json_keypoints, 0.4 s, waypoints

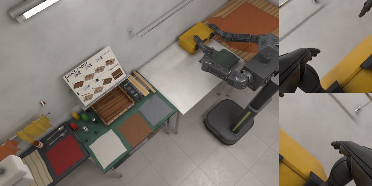R 700 -272 153, 71 0 -71, 71 0 71, 81, tips 10 -12 102, 21 114 89, 3 120 94, -13 114 89, -30 100 76. L 696 -64 154, 69 -17 -71, -68 17 -71, 81, tips 4 10 102, 21 -113 89, 3 -119 94, -13 -115 89, -30 -100 76. Base. Camera -158 1200 1821, 43 -24 -87, -64 -76 -10
{"right": {"points": [615.3, -271.9, 237.8, 664.6, -272.1, 117.4, 735.7, -271.7, 188.5], "thumb": [9.7, -11.9, 102.0], "index": [21.0, 114.3, 88.5], "middle": [3.5, 119.8, 93.7], "ring": [-13.5, 114.1, 89.4], "little": [-29.5, 100.0, 75.8]}, "left": {"points": [613.6, -43.5, 238.8, 661.8, -55.3, 118.5, 730.6, -72.5, 189.9], "thumb": [4.5, 10.3, 101.7], "index": [20.6, -113.4, 89.4], "middle": [3.1, -119.3, 94.1], "ring": [-13.1, -114.5, 89.0], "little": [-29.9, -100.4, 75.5]}, "base": [0.0, 0.0, 0.000]}

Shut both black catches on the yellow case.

{"right": {"points": [619.1, -272.0, 237.2, 670.0, -271.4, 117.4, 740.2, -271.5, 189.5], "thumb": [10.7, -11.1, 102.4], "index": [21.1, 114.9, 87.9], "middle": [3.5, 119.9, 93.6], "ring": [-13.4, 114.2, 89.4], "little": [-30.4, 100.7, 75.1]}, "left": {"points": [616.4, -43.2, 238.3, 665.6, -55.3, 118.4, 733.8, -72.4, 190.3], "thumb": [4.6, 9.9, 101.8], "index": [20.5, -112.8, 89.7]}, "base": [-0.2, 0.0, 0.000]}
